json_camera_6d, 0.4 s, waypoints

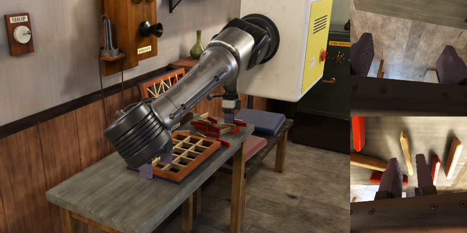R 247 14 1748, 1 94 35, 33 -33 88, 23. L -55 146 1122, 2 93 36, 52 -31 80, 94. Camera 668, -1 -94 -35
{"right": {"position": [0.247, 0.014, 1.748], "rotation": [-0.946, -0.109, 0.307, 0.325, -0.335, 0.884], "gripper": 0.023}, "left": {"position": [-0.055, 0.146, 1.122], "rotation": [-0.854, -0.173, 0.491, 0.520, -0.312, 0.795], "gripper": 0.094}}

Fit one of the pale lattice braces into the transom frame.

{"right": {"position": [0.242, 0.031, 1.757], "rotation": [-0.941, -0.114, 0.318, 0.337, -0.335, 0.880], "gripper": 0.023}, "left": {"position": [-0.055, 0.145, 1.121], "rotation": [-0.854, -0.173, 0.490, 0.520, -0.311, 0.796], "gripper": 0.094}}
